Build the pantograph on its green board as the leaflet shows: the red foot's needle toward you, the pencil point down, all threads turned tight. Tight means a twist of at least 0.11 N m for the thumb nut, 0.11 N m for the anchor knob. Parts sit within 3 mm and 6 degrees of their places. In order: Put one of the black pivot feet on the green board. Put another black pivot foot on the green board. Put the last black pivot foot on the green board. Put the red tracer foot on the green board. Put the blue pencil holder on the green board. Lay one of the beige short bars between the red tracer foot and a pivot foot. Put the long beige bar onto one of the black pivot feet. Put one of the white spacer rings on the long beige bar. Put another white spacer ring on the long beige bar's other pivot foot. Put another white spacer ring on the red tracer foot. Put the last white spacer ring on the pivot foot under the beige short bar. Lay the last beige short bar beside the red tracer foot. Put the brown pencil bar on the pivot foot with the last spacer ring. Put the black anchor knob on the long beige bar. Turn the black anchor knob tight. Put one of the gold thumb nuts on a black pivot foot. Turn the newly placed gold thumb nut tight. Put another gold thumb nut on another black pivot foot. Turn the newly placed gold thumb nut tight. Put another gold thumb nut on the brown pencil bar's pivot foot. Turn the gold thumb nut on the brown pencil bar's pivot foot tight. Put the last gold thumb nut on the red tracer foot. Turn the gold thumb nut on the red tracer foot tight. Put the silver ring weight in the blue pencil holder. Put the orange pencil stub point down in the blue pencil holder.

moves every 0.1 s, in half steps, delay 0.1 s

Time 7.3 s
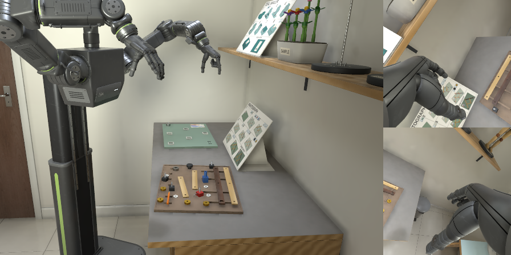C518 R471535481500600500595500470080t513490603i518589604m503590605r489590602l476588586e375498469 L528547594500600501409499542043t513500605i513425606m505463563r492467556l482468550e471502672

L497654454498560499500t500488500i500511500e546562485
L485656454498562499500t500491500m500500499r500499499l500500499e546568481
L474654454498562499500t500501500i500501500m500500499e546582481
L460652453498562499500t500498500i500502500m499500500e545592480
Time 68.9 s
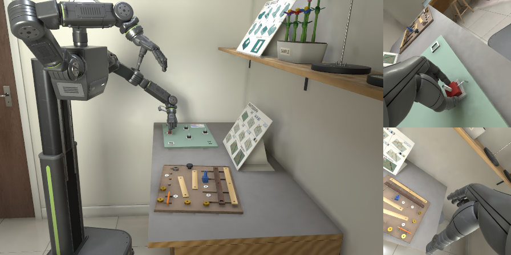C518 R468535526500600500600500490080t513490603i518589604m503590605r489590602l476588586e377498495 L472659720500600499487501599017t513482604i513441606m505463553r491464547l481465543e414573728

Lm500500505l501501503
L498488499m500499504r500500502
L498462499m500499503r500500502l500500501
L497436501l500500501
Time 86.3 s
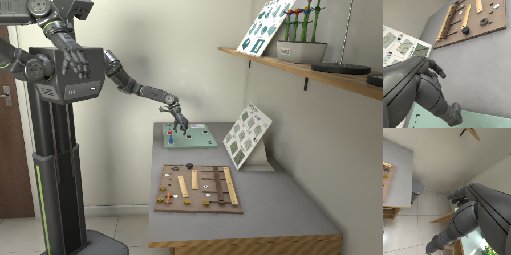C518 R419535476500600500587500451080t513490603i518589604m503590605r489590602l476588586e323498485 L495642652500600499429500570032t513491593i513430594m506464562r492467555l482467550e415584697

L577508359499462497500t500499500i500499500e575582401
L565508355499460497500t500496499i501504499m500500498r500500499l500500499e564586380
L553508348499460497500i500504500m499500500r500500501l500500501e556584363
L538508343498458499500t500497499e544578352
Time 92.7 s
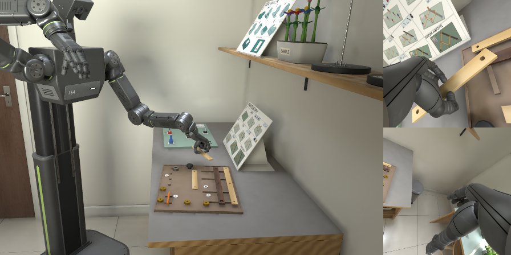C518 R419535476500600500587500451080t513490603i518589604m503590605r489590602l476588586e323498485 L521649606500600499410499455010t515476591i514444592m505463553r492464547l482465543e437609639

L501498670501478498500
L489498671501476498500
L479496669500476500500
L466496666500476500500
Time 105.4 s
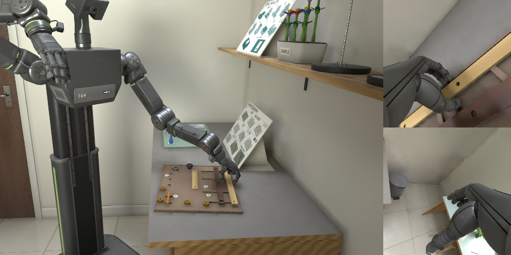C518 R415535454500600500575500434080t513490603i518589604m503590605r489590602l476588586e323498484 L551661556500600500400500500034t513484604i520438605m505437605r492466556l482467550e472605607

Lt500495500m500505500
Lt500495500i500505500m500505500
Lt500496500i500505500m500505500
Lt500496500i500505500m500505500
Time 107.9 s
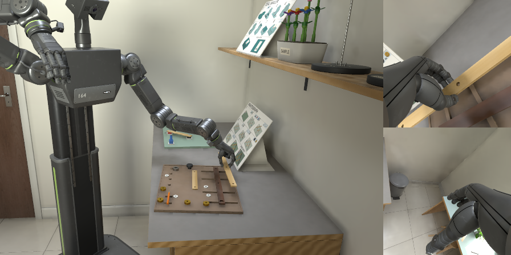C518 R415535454500600500575500434080t513490603i518589604m503590605r489590602l476588586e323498484 L547649579501600499401500489019t513477604i520445605m505445605r491464547l482465543e466608628

L473496663500476500500
L471496662500474500500e448484607
L468496663500472500500
L467496662500472500500
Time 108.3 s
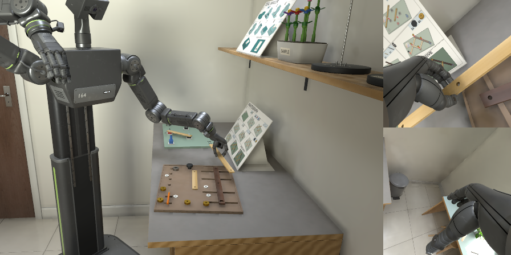C518 R415535454500600500575500434080t513490603i518589604m503590605r489590602l476588586e323498484 L542648608501600499403501474019t513477604i520445605m505445605r491464547l482465543e457605647

L464496662500472500500
L461496663500470500500
L459496662502470501500
L458496661502470501500
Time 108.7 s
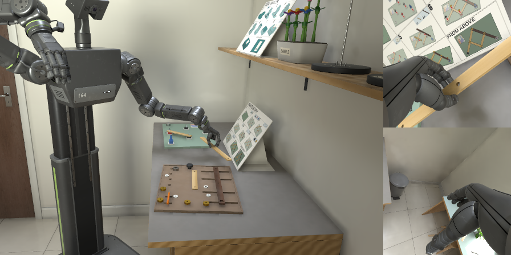C518 R415535455500600500575500434080t513490603i518589604m503590605r489590602l476588586e323498484 L536647633501600498408500460019t513477604i520445605m505445605r491464547l482465543e447603658

L458496661502470501500e438472549
L458496661500470500500e441472544
L455496662500470500500e444472539
L453496661500470500500e448472532
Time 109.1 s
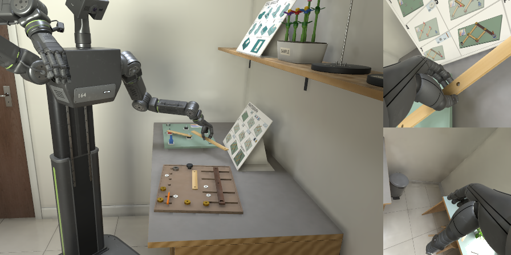C518 R415535454500600500575500434080t513490603i518589604m503590605r489590602l476588586e323498483 L527646664501600498418500443019t513477604i520445605m505445605r491464547l482465543e433597668

L452498660500472500500e453472528
L450496659501474498500e460472528
L447498659503474499500e466472526
L445496658503474499500
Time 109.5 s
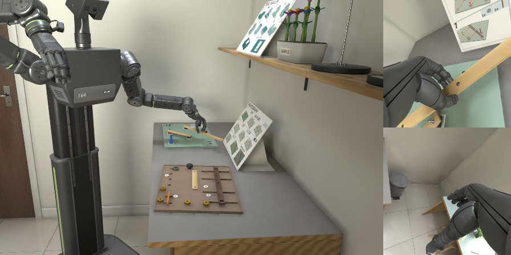C518 R415535455500600500575500434080t513490603i518589604m503590605r489590602l476588586e323498484 L519646692502600498429500430019t513477604i520445605m505445605r491464547l482465543e426591673

L442496656500476500500
L440496655500478500500
L437496653500480500500
L435496652501482498500
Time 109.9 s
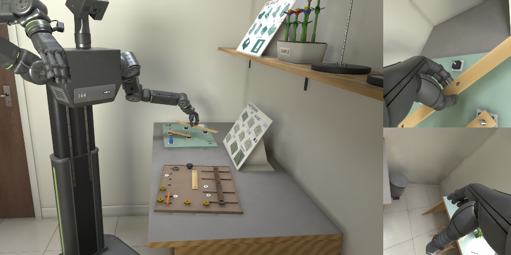C518 R415535455500600500575500434080t513490603i518589604m503590605r489590602l476588586e323498484 L510645716502600498438499422019t513477604i520445605m505445605r491464547l482465543e423587677

L433496651501482498500e514478515
L435500645503484499500e528482512
L447522613503486499500e541494506
L465542575
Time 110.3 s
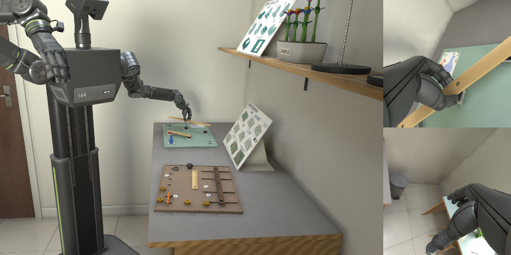C518 R415535455500600500575500434080t513490603i518589604m503590605r489590602l476588586e323498484 L497645745503600498446500416019t513477604i520445605m505445605r491464547l482465543e427582680

L480538537502494501500
L492522514
hold
hold
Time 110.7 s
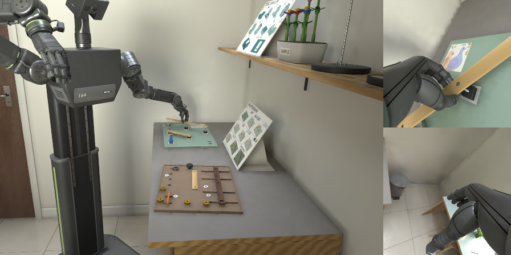C518 R415535455500600500575500434080t513490603i518589604m503590605r489590602l476588586e323498484 L495650750503600498448500414019t513477604i520445605m505445605r491464547l482465543e432583680

hold
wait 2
L498500499
L499500497
hold
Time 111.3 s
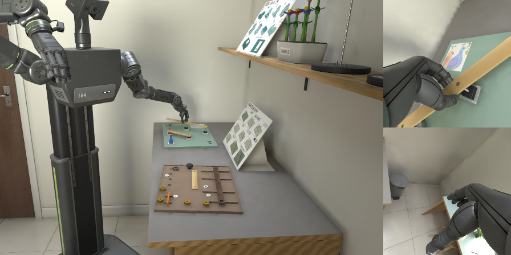C518 R415535455500600500575500434080t513490603i518589604m503590605r489590602l476588586e323498484 L495650750503600499449500414019t513477604i520445605m505445605r491464547l482465543e432583680

hold
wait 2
L497500498
L497502498
L497504498
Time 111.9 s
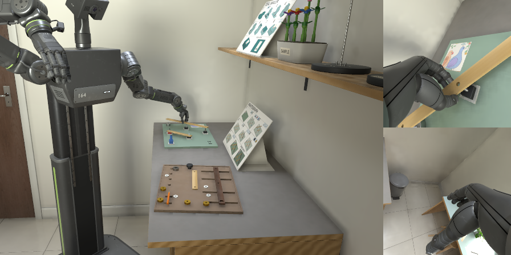C518 R415535455500600500575500434080t513490603i518589604m503590605r489590602l476588586e323498484 L495651749503600499449500414019t513477604i520445605m505445605r491464547l482465543e432583679

L498506499
L498508499
L500508500499502497500
L498506499498500499500
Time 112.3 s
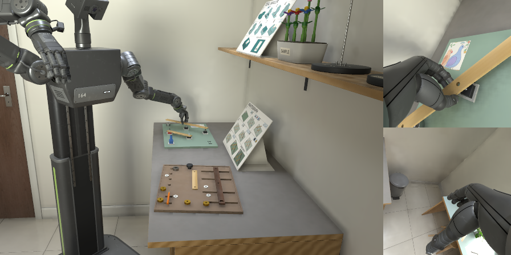C518 R415535455500600500575500434080t513490603i518589604m503590605r489590602l476588586e323498484 L495652749503600498448500414019t513477604i520445605m505445605r491464547l482465543e432584679

L498504499500498500500
L498502499
L498504499500500500500t502485496m500506498r500499499
L498508499500502500500
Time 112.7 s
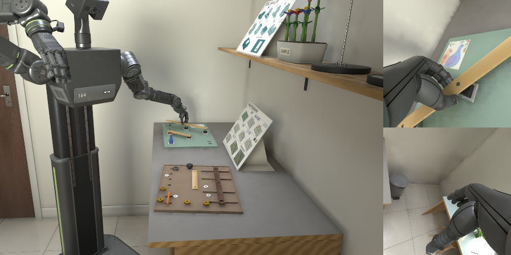C518 R415535455500600500575500434080t513490603i518589604m503590605r489590602l476588586e323498484 L494653749503600498449500414019t513477604i520445605m505445605r491464547l482465543e433584679

L500510500
L500510500
L500506500
L498506499500498500500
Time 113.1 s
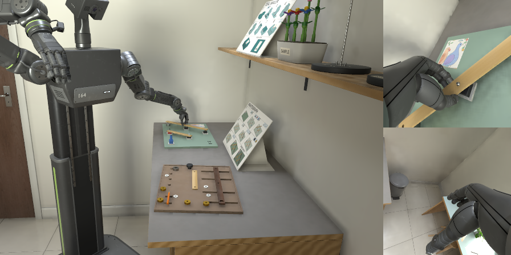C518 R415535455500600500575500434080t513490603i518589604m503590605r489590602l476588586e323498484 L495655749503600498448500414019t513477604i520445605m506445605r492464547l482465543e434584678

L498508499
L498510499500500500500
L500510500
L500508500
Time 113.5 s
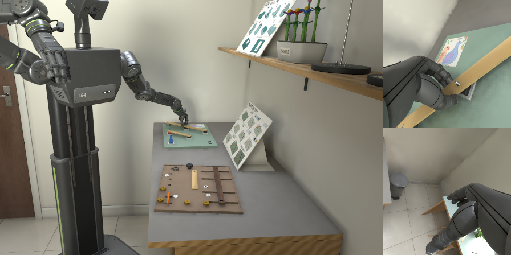C518 R415535455500600500575500434080t513490603i518589604m503590605r489590602l476588586e323498484 L494657749503600498449500414019t513477604i520445605m506445605r492464547l482465543e435585678

hold
hold
L498500499
hold
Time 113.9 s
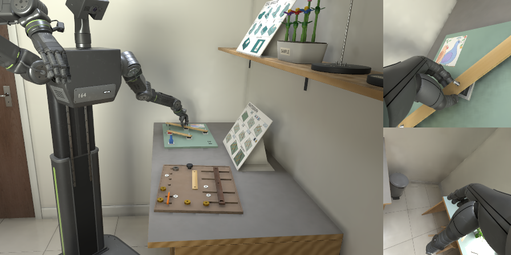C518 R415535455500600500575500434080t513490603i518589604m503590605r489590602l476588586e323498484 L495658749503600498448500414019t513477604i520445605m506445605r492464547l482465543e436585678

Lt501486496
Lt501493498i499504499m500503499
Lt500501500i500499500m500499500
hold
Lt500501500i500498500m500498500
Lt500502500i500498500m500498500
Lt500503500i500497500m500497500
Lt500505500i500495500m500495500r500500501l500501502
Lt500503500r500502505l500501504
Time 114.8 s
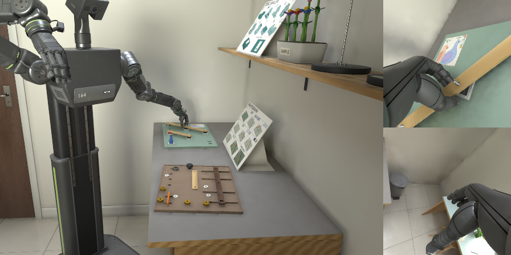C518 R415535455500600500575500434080t513490603i518589604m503590605r489590602l476588586e323498484 L494658749503600498448500414027t513481604i520441605m506441605r492464547l482465543e436585678

Lr500501504l501502505
Lm499499500r500502506l500500502
L498488499r500501504l501501502
L498474499r500501504
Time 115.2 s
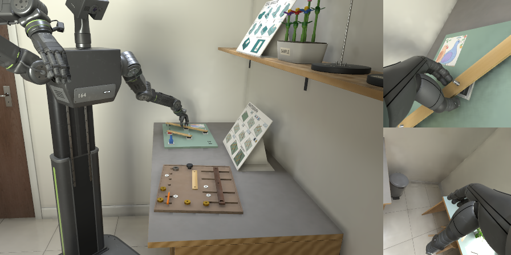C518 R415535455500600500575500434080t513490603i518589604m503590605r489590602l476588586e323498484 L495658749503600498448500414033t513483604i520438605m505438605r492466553l482467547e436585678

L498460499r500500502l500500501
L500452500l500500501
L498460499l500500501
hold
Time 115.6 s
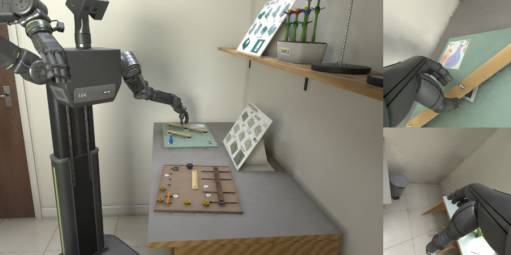C518 R415535455500600500575500434080t513490603i518589604m503590605r489590602l476588586e323498484 L495652749503600498449500414033t513483604i520438605m505438605r492466555l482467548e432583679

Ll500500501
L500498500
hold
L500498500
Lt500501500i500498500m500501499
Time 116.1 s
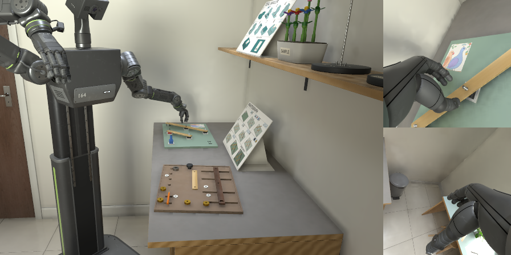C518 R415535455500600500575500434080t513490603i518589604m503590605r489590602l476588586e323498484 L494649749503600498449500414033t513483604i520438605m505438605r492466555l482467550e430583680

Lt500507501i499491501m499510494
Lt500517501i496482501m499521481
Lt500523500i494478499m500523465
Lt500520498i495483497m502515468
Li496491497
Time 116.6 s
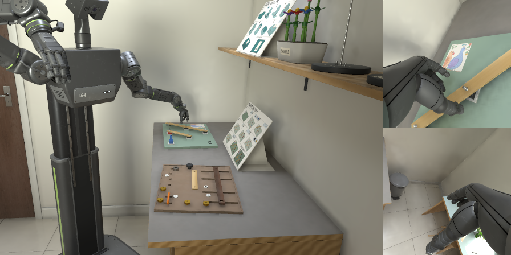C518 R415535455500600500575500434080t513490603i518589604m503590605r489590602l476588586e323498484 L494649749503600498448500414046t513498606i517420607m504459585r492466555l482467550e430583680

Lm500500491
Lm500500496
Li500501500m500500497
L503500476500504500500t500495501i500505499
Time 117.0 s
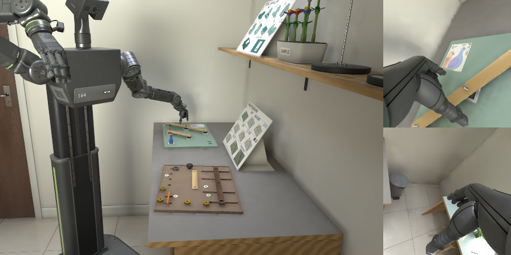C518 R415535455500600500575500434080t513490603i518589604m503590605r489590602l476588586e323498484 L494649749503600498448500414058t513510603i513415605m505463564r492466555l482467550e430583680

L507500437500510500500t500491499i500511491
L513500396500518500500t500488495i500509490
L516498363500524500500t500487488i500509487
L519498344500528500500t500489488i501509493
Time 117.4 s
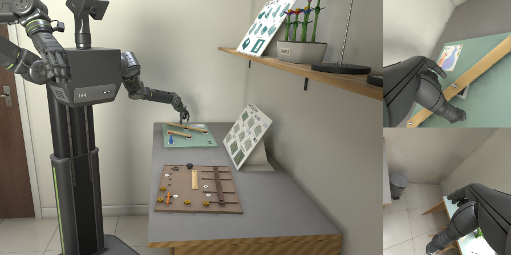C518 R415535455500600500575500434080t513490603i518589604m503590605r489590602l476588586e323498484 L496649737502600499443500418040t513499601i513427597m505464563r492466555l482467550e421586677

L521498336500528500500t501489491i501510496
L522500334498530499500t501489496i501508499
L522500334497532501500
L522500334497534501500t499500499i500504499m500500499
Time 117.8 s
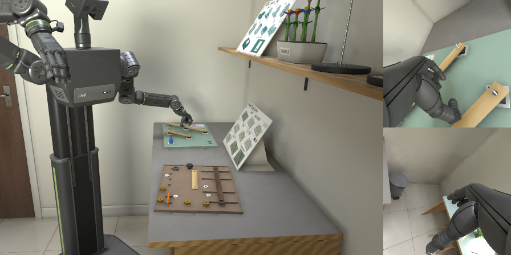C518 R415535455500600500575500434080t513490603i518589604m503590605r489590602l476588586e323498484 L500649709502600499429501429021t514485591i514438592m505464563r492466555l482467550e411592670

L521500336499536502500t500502500i500501500m500499500
L523500337497540501500t500499500
L521500336497542501500t500498500
L521500336497544501500t500497500e512516488
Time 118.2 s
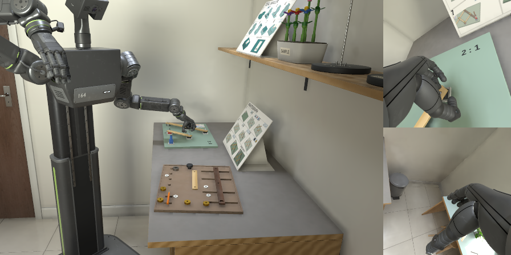C518 R415535455500600500575500434080t513490603i518589604m503590605r489590602l476588586e323498484 L504649683501600499417501444020t514484591i514440591m505463562r492466555l482467550e410595666

L522500334500546500500t500498499i500504499m500500499e522516490
L523502337500550500500t500499500i499500500m500501500
L523500337500552500500i500499500
L523500337497552501500
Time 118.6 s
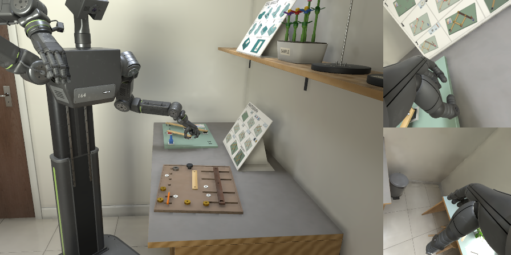C518 R415535454500600500575500434080t513490603i518589604m503590605r489590602l476588586e323498484 L509649654501600500405501469016t514481590i514442591m505463562r492466555l482467550e413598664

L521500336497554501500
L521500336499554502500
L521500336500556500500
L523498337500554500500
